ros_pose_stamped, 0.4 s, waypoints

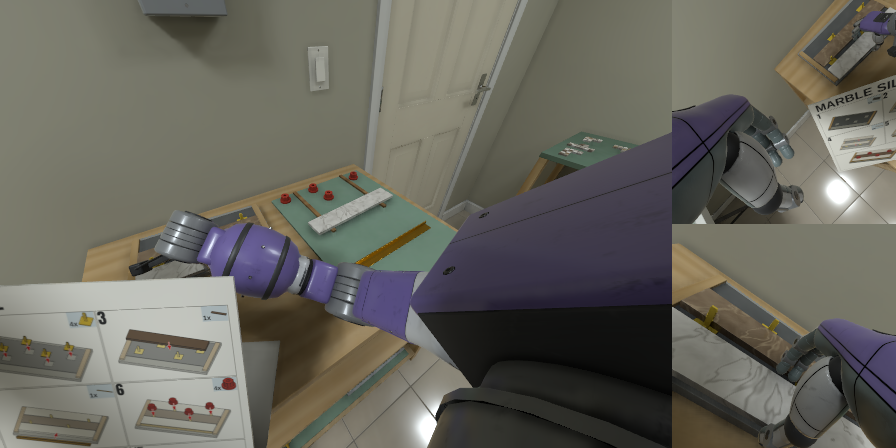R 633 -131 34, 17 -6 -98, 93 -31 18, 58, tips 15 9 124, 24 82 126, 7 82 125, -10 43 56. L 558 292 423, -37 21 -91, -79 44 42, 30, tips 15 -24 125, 23 -69 125, 6 -69 125, -10 -40 66. Base. Head -49 41. Camera 154 -63 460, 50 -56 -66, -75 -66 0
right_pose: {position: {x: 0.6332, y: -0.1306, z: 0.0342}, orientation: {x: 0.806, y: 0.585, z: 0.054, w: 0.074}}
right_gripper: {position: 0.0580}
right_thumb: {thumb_x: 0.0148, thumb_y: 0.0090, thumb_z: 0.1245}
right_index: {index_x: 0.0241, index_y: 0.0819, index_z: 0.1256}
right_middle: {middle_x: 0.0066, middle_y: 0.0820, middle_z: 0.1253}
right_ring: {ring_x: -0.0099, ring_y: 0.0429, ring_z: 0.0558}
left_pose: {position: {x: 0.5584, y: 0.2925, z: 0.4232}, orientation: {x: 0.494, y: -0.842, z: -0.187, w: 0.110}}
left_gripper: {position: 0.0298}
left_thumb: {thumb_x: 0.0152, thumb_y: -0.0244, thumb_z: 0.1246}
left_index: {index_x: 0.0234, index_y: -0.0691, index_z: 0.1249}
left_middle: {middle_x: 0.0059, middle_y: -0.0692, middle_z: 0.1252}
left_ring: {ring_x: -0.0101, ring_y: -0.0402, ring_z: 0.0658}
base: {forward: 0.0000, left: 0.0000, turn_left: 0.000}
head: {pan: -0.847, tilt: 0.721}

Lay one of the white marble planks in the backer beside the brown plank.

right_pose: {position: {x: 0.6433, y: -0.1328, z: 0.0351}, orientation: {x: 0.806, y: 0.584, z: 0.056, w: 0.077}}
right_gripper: {position: 0.0608}
right_index: {index_x: 0.0240, index_y: 0.0842, index_z: 0.1256}
right_middle: {middle_x: 0.0066, middle_y: 0.0844, middle_z: 0.1253}
right_ring: {ring_x: -0.0099, ring_y: 0.0406, ring_z: 0.0642}
left_pose: {position: {x: 0.5586, y: 0.2925, z: 0.4235}, orientation: {x: 0.494, y: -0.842, z: -0.187, w: 0.110}}
left_gripper: {position: 0.0297}
left_thumb: {thumb_x: 0.0154, thumb_y: -0.0241, thumb_z: 0.1247}
left_middle: {middle_x: 0.0059, middle_y: -0.0694, middle_z: 0.1258}
left_ring: {ring_x: -0.0101, ring_y: -0.0402, ring_z: 0.0659}
head: {pan: -0.845, tilt: 0.721}
